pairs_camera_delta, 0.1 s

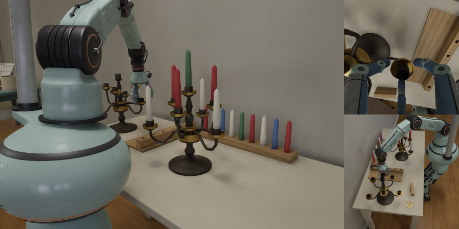R -160 -72 1341, 4 95 30, 49 24 -84, 59, tips 0 -37 147, 33 19 146, -32 19 146. Base. Camera 1172, -3 -96 -26

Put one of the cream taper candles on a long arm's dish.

position x=+0 y=+0 z=+0 grip=+1 thumb thumb_x=+0 thumb_y=+2 thumb_z=+0 index index_x=-2 index_y=-1 index_z=+0 middle middle_x=+2 middle_y=-1 middle_z=+0
